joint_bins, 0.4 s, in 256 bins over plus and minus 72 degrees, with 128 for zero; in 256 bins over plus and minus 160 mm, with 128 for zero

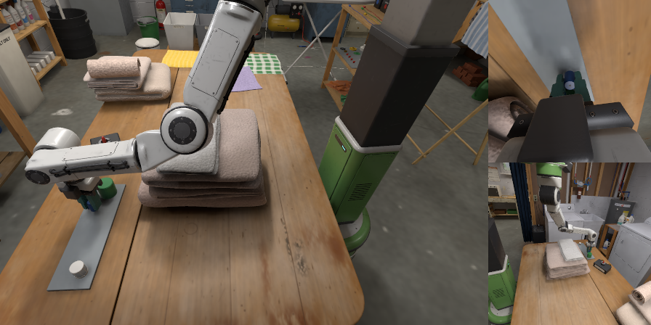R joints 124 -38 -107 65 -36 -80 -81, 805 97 38, 0 0 -100, 97 -26 0, 21. Torso joints 596. Base. Camera 464 635 693, -15 -71 -69, -99 16 5

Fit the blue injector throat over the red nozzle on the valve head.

125 125 130 137 126 121 130 49 128 128 128 128
